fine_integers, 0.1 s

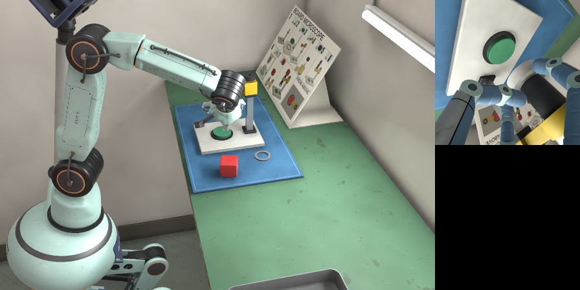R 421 41 106, 9 64 -76, 10 76 65, 51, tips 0 15 121, 37 22 147, -37 21 147. Base. Camera 160 -1113 852, 16 80 -58, 97 -22 -3
42101,4130,10622,1979,28928,10618,5093,0,1510,12108,3689,2151,14659,-3695,2118,14658,0,0,0

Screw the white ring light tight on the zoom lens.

41302,4297,10622,4292,28170,10331,8008,0,-4690,14708,4328,2478,14703,-4269,2449,14702,3,-2,0
